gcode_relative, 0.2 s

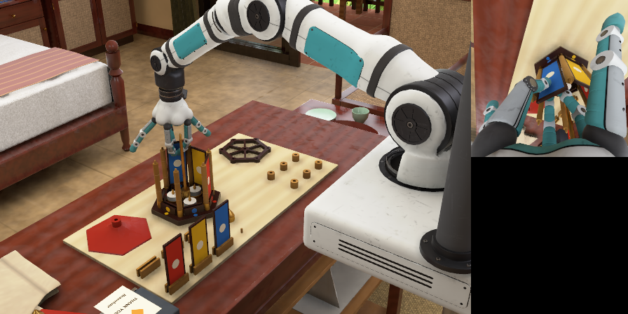R 745 -101 155, 3 0 -100, -88 47 -2, 5, tips 0 -9 147, 106 -34 135, 7 10 147, -7 9 147, -105 -34 135. Base. Camera -240 844 875, 56 -68 -49, -78 -62 -4

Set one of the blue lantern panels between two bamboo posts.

G91 G1 X0.3 Y0.1 Z-7.5 A0.0 B0.0 C0.0 S1.6
M100 (ring) -0.7 1.5 0.5
